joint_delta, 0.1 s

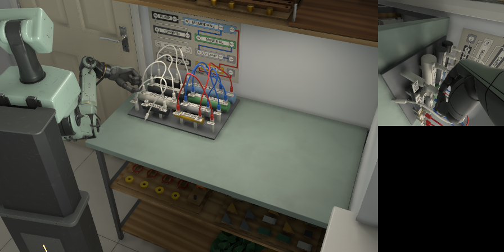R joints -18 40 70 -64 -98 -11, 711 -25 127, -35 -83 -43, 94 -29 -19, 0, tips 22 48 130, 25 64 130, 8 54 75, -13 52 68. Torso joints 576. Base. Camera -783 -624 1249, 74 18 -65, 21 -98 -4

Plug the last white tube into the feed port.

R502499500501502500500t505525483i505478485m500501499r500500499 B500500500
